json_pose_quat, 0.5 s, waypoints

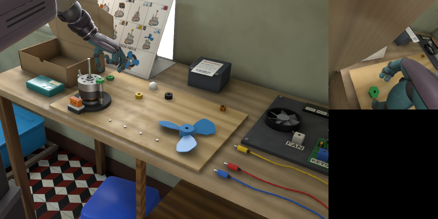R 638 -8 56, 0 -2 -100, 31 -95 2, 49, tips 15 15 124, 24 79 125, 7 79 125, -10 41 66, -22 39 59. Base. Camera -455 -411 583, 84 16 -51, 20 -98 3
{"arm": {"position": [0.638, -0.008, 0.056], "rotation": [0.008, 0.988, 0.156, 0.000], "gripper": 0.049, "thumb": [0.015, 0.015, 0.124], "index": [0.024, 0.079, 0.125], "middle": [0.007, 0.079, 0.125], "ring": [-0.010, 0.041, 0.066], "little": [-0.022, 0.039, 0.059]}, "base": [0.000, 0.000, 0.000]}

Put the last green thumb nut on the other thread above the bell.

{"arm": {"position": [0.638, -0.008, 0.044], "rotation": [0.007, 0.988, 0.157, 0.001], "thumb": [0.014, 0.015, 0.124], "index": [0.024, 0.079, 0.126], "middle": [0.007, 0.080, 0.126], "little": [-0.021, 0.040, 0.059]}}
